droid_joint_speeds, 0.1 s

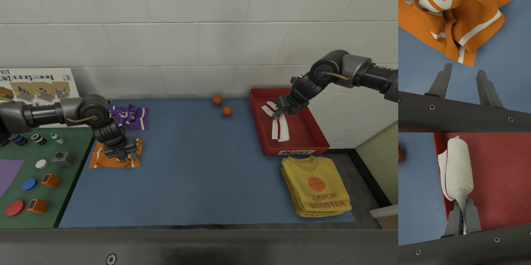R joints 88 44 -103 84 -62 -7 122, 622 -365 957, 26 4 -97, 12 -99 -1, 6. L joints 76 44 -102 108 -72 -16 -9, 443 301 869, 0 0 -100, 32 -95 0, 42. Torso joints 823. Base. Head 0 54. Camera 123 0 1509, 58 0 -81, 0 -100 0

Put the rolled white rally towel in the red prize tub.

[-0.04, -0.05, -0.10, -0.46, 0.16, 0.14, -0.06, 0.96, 0.00, 0.01, 0.00, 0.01, 0.00, 0.00, 0.00, 0.62, -0.001, 0.000, 0.000, 0.00, 0.00, 0.00]
